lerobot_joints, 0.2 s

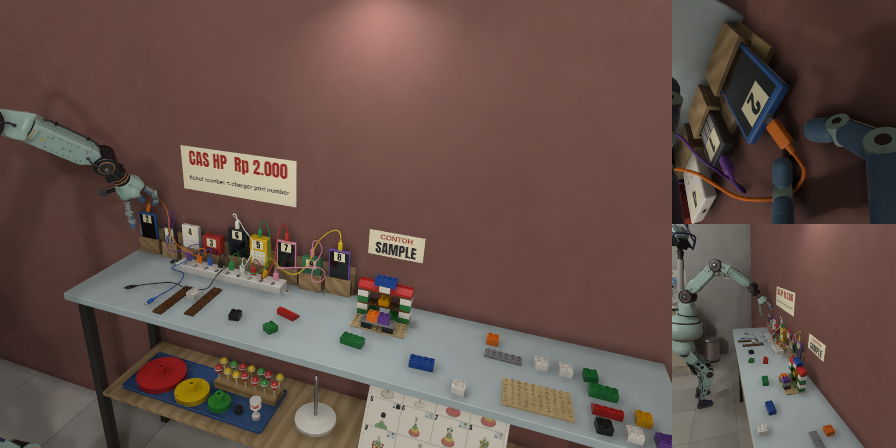R joints 30 32 86 36 23 -45, 622 -309 191, 59 -13 -79, 78 -18 61, 81, tips 0 -93 142, 22 14 143, -24 12 146. Torso joints 282. Base. Camera -873 -1182 829, 91 12 -39, 14 -99 4
{"j1.pos": 29.7, "j2.pos": 32.4, "j3.pos": 85.8, "j4.pos": 35.7, "j5.pos": 22.8, "j6.pos": -44.8, "grip.pos": 57, "thumb_x.pos": 0.0, "thumb_y.pos": -92.7, "thumb_z.pos": 142.1, "index_x.pos": 22.2, "index_y.pos": 14.1, "index_z.pos": 142.5, "middle_x.pos": -24.3, "middle_y.pos": 12.4, "middle_z.pos": 146.0, "t1.pos": 281.6, "forward.pos": 0.0, "left.pos": 0.0, "turn_left.pos": 0.0}

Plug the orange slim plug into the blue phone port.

{"j1.pos": 29.5, "j2.pos": 33.1, "j3.pos": 84.3, "j4.pos": 34.7, "j5.pos": 23.0, "j6.pos": -43.7, "grip.pos": 62, "thumb_x.pos": 0.0, "thumb_y.pos": -92.0, "thumb_z.pos": 142.9, "index_x.pos": 25.1, "index_y.pos": 13.1, "index_z.pos": 145.5, "middle_x.pos": -26.3, "middle_y.pos": 15.4, "middle_z.pos": 145.0, "t1.pos": 281.7, "forward.pos": 0.0, "left.pos": -0.1, "turn_left.pos": 0.0}
